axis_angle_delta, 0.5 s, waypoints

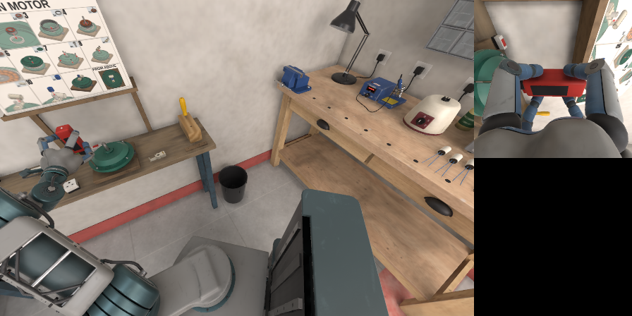R 679 -291 227, 50 -87 -4, -60 -37 71, 57, tips 0 -38 156, 39 0 157, 0 38 156, -40 0 157. Base. Head -78 48. Camera -43 86 701, 14 -66 -74, -98 -21 0

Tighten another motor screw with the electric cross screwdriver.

position: 3.6 0.2 1.3; rotation: 0.01 0.00 -1.00 3.1; gripper: 4.2; thumb: 0.0 2.8 -1.2; index: -4.6 -0.2 -2.8; middle: -0.1 -4.7 -3.1; ring: 4.5 -0.2 -2.3
base: 0.0 0.0 0.0
head: 0.1 0.0
